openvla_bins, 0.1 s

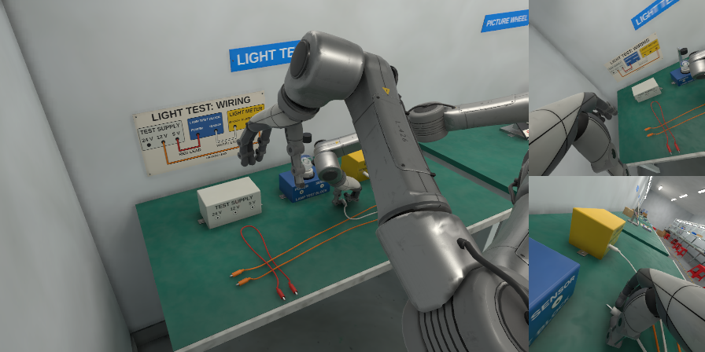R 296 97 1307, -2 78 63, 93 -22 30, 9, tips 17 33 122, 18 69 123, 7 47 80, -11 43 71. L 25 -16 648, 4 85 52, 68 36 -64, 104, tips 9 10 133, 25 -112 135, 7 -113 135, -11 -113 131. Base. Camera 777, -4 -85 -52

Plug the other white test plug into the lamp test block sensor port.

128 129 127 128 133 131 21 128 128 128 128 128 128 128 128 128 128 128 128 128 128 128 128 128 128 255 128 128 128 128 128 128 128 128 128 128 128 128 128 128 128
